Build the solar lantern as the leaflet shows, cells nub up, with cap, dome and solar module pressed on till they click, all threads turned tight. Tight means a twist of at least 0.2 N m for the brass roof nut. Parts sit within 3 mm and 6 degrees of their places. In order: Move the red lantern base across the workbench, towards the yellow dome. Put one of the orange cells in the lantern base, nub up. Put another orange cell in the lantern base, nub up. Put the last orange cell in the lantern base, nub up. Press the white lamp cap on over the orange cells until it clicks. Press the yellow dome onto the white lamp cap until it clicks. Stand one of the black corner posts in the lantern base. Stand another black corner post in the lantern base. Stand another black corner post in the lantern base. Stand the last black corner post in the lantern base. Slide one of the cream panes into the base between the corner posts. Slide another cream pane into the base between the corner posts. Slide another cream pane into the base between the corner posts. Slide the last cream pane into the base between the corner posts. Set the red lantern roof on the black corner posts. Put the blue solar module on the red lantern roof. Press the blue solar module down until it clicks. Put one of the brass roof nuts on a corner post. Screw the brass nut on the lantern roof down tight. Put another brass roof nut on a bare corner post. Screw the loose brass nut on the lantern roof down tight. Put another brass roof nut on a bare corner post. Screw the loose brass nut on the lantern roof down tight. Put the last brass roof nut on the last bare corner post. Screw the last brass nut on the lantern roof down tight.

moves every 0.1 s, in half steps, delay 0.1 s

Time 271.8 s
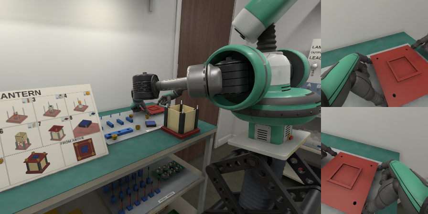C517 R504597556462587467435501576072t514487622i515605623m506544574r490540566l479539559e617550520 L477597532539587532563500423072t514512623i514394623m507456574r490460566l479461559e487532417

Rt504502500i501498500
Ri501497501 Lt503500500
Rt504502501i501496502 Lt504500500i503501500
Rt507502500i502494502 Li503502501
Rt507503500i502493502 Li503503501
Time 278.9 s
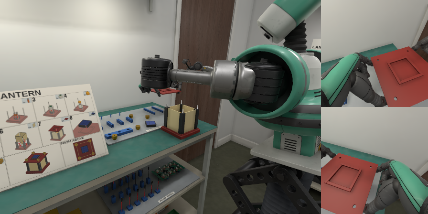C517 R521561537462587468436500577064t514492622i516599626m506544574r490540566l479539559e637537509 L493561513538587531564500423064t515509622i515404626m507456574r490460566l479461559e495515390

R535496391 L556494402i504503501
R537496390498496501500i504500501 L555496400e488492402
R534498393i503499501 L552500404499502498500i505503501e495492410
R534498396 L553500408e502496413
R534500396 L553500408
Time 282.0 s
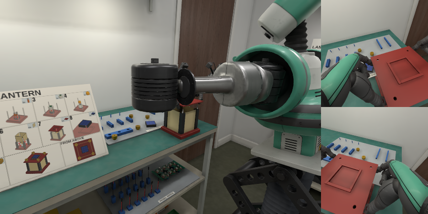C517 R542560487462587468436500576064t513491622i515598626m506544574r490540566l479539559e656542508 L514561462538587532565500424064t515508622i515403625m507456574r490460566l479461559e498516342

hold
Ri505499500 Li506505502
Ri505500500
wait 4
R495500491i505499501 L512500505
R498508492501496502500 L515510505503504501500
R499518494504496502500 L516518504504502502500i505504501
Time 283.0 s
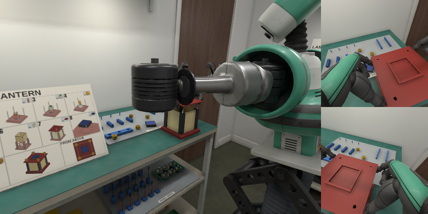C517 R542561487462587468435500576064t513491622i515598626m506544574r490540566l479539559e657542508 L514561462538587532565500424064t515508622i516403626m507456574r490460566l479461559e498516342

R499514494 L515514505
hold
R495498491 Li505503501
L511500503
Ri504499500
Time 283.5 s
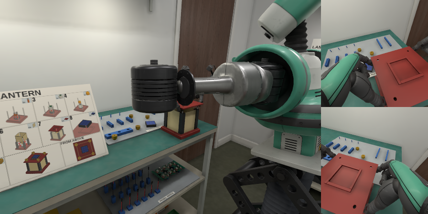C517 R543564487462587469435498576064t513492622i516598626m506544574r490540566l479539559e658543508 L515564462537587534566502425064t515508622i516403626m507456574r490460566l479461559e498517342

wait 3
Ri504499501
Ri504498501
Ri504497501
Ri504497501
Ri504497501
hold
Ri504497501
Li505504501
Ri504496501
hold
hold
R495500491 L509502504
R495504491i504496502 L510506506
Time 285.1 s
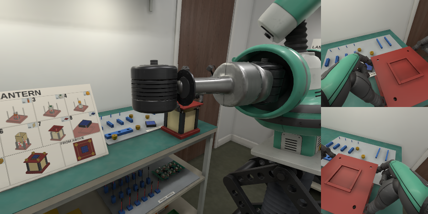C517 R543564487462587469435498576063t513491622i516596626m506544574r490540566l479539559e658543508 L515564462537587534566502425064t515508622i516404626m507456574r490460566l479461559e498517342

R495508491 L512508505i505504501
R495508491 L511508503
R497508490i504495501 L511508503
R497508490i504497501 L509508504i505505502
hold
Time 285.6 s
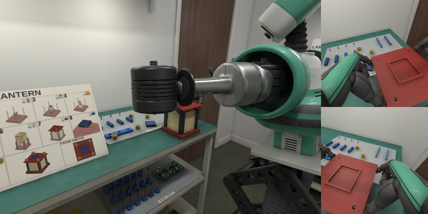C517 R543566487461587469435498576063t514491622i516596626m506544574r490540566l479539559e658544507 L515567462537587534566502424064t515508622i516404626m507456574r490460566l479461559e498517343

Ri504498501
Ri504499500 L512498505
Li505504501
Ri504500500
Li505503501
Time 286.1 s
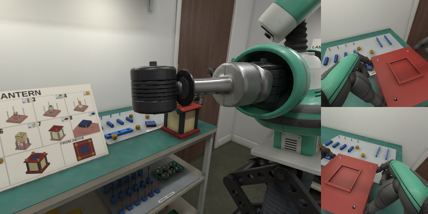C517 R543567487461587469435498576064t514491622i515597626m506544574r490540566l479539559e659544507 L515567462537587534566502425064t515509622i516404626m507456574r490460566l479461559e498518343

hold
R495502491 L509502504
R495508491 L509508504
R495514491i504499501 L509512504i504503501
R495514491i504498501 L511514503
R497510495 L507510500
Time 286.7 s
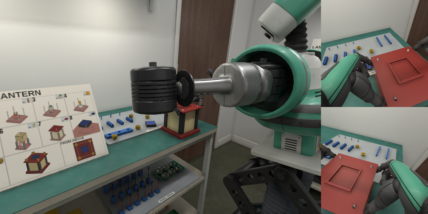C517 R543569487461587469435498576064t514492622i515598626m506544574r490540566l479539559e659545507 L515569462537587534566502424064t515508622i516403626m507456574r490460566l479461559e498518343

R502504499 L502504496i504502501
R509502504 L495502491
R515500510 L488502488500504500500
R512500509i501499500 L489500490t500501501i502502500
Rt498497501i498506499 L494500494t497503501i498495499
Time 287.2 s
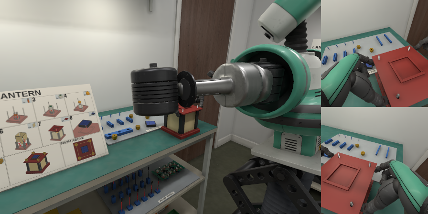C517 R545570488461587469434498575063t518492622i519596626m506544574r490540566l479539559e662545507 L514571461538586533564502423063t518508622i519404627m507456574r490460566l479461559e498518341

Rt497497501i496509498 Li496491497
R501500502i497508498 Lt498502500i496491498
Rt499499500
Ri499502499 Li499496499
hold
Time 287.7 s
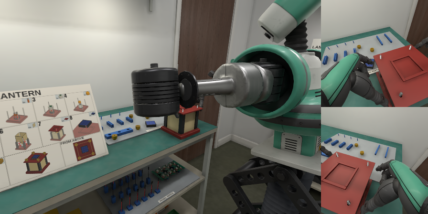C517 R545570489462587468434498575071t516488623i516605624m506544574r490540566l479539559e663544507 L513571460538587533564502423071t515512623i515396624m507456574r490460566l479461559e499518340

hold
hold
hold
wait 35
L500472500
L500450500
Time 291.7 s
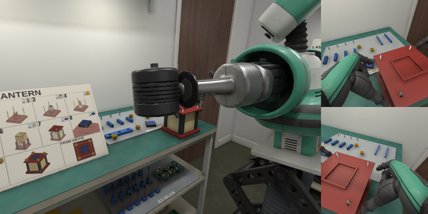C517 R546570489462587468434498575072t516488623i515606623m506544574r490540566l479539559e663544507 L513570460538587533564502423071t515512623i515396624m507456574r490460566l479461559e499518340

L502460499
L502486499
hold
hold
hold
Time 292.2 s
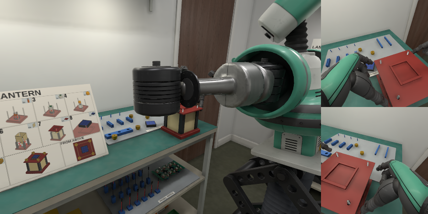C517 R546570489462587468434498575072t516488623i515606623m506544574r490540566l479539559e663544507 L513564460538587533564502423071t515512623i515396624m507456574r490460566l479461559e499517339

hold
Li501498500m499500504
Li504498500m499495522
Li507498500m498472544
Li507499500m499448544
Lm500445527
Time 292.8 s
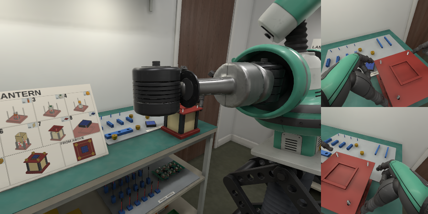C517 R546570489462587468434498575072t516488623i515606623m506544574r490540566l479539559e663544507 L513564460538587533564502423079t515512623i520394624m504443610r490460566l479461559e499517339

Lm503466506
Lm502483500
hold
hold
hold
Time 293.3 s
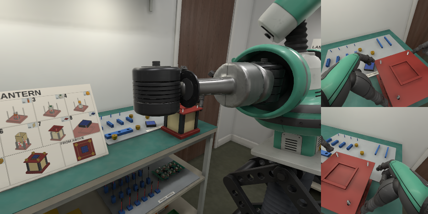C517 R546570489462587468434498575072t516488623i515606623m506544574r490540566l479539559e663544507 L513564460538587533564502423096t515512623i523394624m506393626r490460566l479461559e499517339

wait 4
R505460504501500502500 L496486505499512503500t500496501i500509501m500505499
R511424514505502501500 L492474510496524505500t500490501i500515501m500511499
R530424538513504502500 L489476513495532508500t500488501i500515501m500512500
R547444560519506500500 L490490515495534508500t500487500i500505500m500513500e489488528
R558454570523506500500 L491496517498536508500t500496500i500504500m500506500
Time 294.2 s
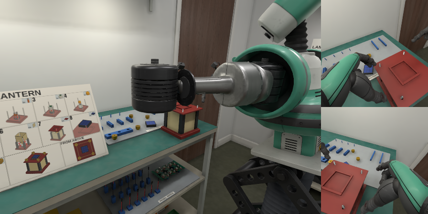C517 R550558495460588475436492576072t516488623i515606623m506544574r490540566l479539559e665539508 L511560462539589524549502413079t515501625i523409625m506405625r490460566l479461559e498516342

R558454575525506499500 L489496516498536508500t500496500m500505500
R558454575524506502500 L488498514496536509500t500494500i500505500
R557456573524506502500 L488500514496536509500t500498500i500501500
R559456572524506502500 L490500515499536510500
R557456573524506502500 L489498516501536509500
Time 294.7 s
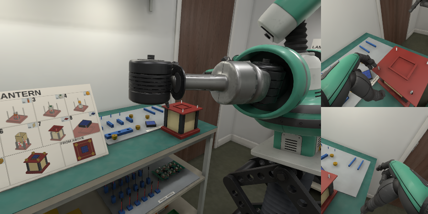C517 R565546515458591497440475576072t516488623i515606623m506544574r490540566l479539559e682530505 L508560465537592508518501402067t515494624i523413625m506412625r490460566l479461559e495515351

R557456573524506502500 L490498515501536509500i500499500
R557458573525508499500 L492500514501536509500
R559458572525508499500 L492502514500534512500
R559458572524506502500 L490504515502534511500e496498540
R558456575524506502500 L489504513502536511500e497498541
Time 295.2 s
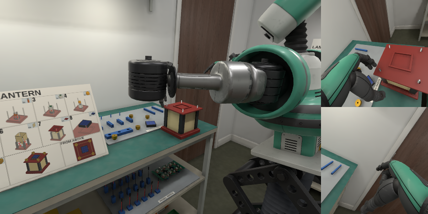C517 R581534537458588523446456571072t516488623i515606623m506544574r490540566l479539559e699519496 L505561469529596496482502402069t515495624i523412625m506412625r490460566l479461559e493515363

R558458575524508502500 L491504512501534509500e498500536
R557458573524508502500 L495504508500520504500
R557458573524506502500 L498500504501508502500
R559456572526506501500
R556460567524506502500
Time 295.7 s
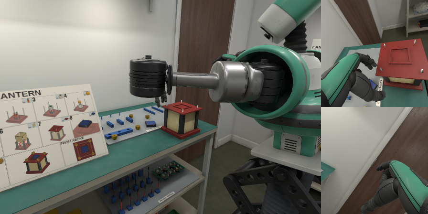C517 R595524556459581542450442564072t516488623i515606623m506544574r490540566l479539559e705514490 L504562471525597492466501406069t515495624i523412625m506412625r490460566l479461559e492516369

R534476542515504502500
R512492516
hold
hold
hold
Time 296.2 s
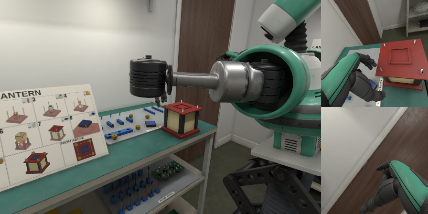C517 R601519563459576550452435559072t516488623i515606623m506544574r490540566l479539559e708511486 L504562471525597493466501406069t515495624i523412625m506412625r490460566l479461559e492516369

hold
B502500500
B507499500
B514499500
B517499500
B512499500
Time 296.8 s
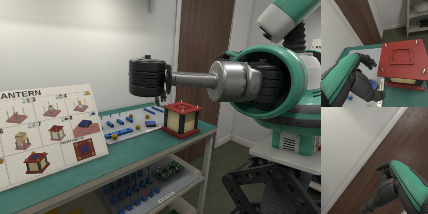C517 R599519566459576550452435559072t516488623i515606623m506544574r490540566l479539559e705511490 L502561474524597493466501406069t515495624i523412625m506412625r490460566l479461559e490516373

hold
hold
hold
hold
hold
